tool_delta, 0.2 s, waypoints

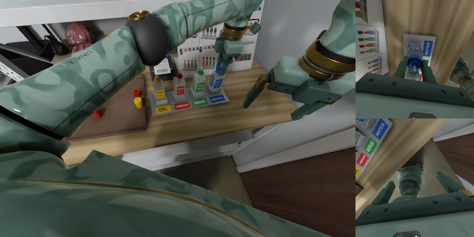R 243 254 176, 0 100 -1, 95 0 -31, 110. L 177 321 423, 1 100 -1, 9 -1 -100, 34. Base. Head 18 60. Camera 456, 0 87 50, 100 0 0

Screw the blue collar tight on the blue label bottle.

R500500500 L500500500499500549490
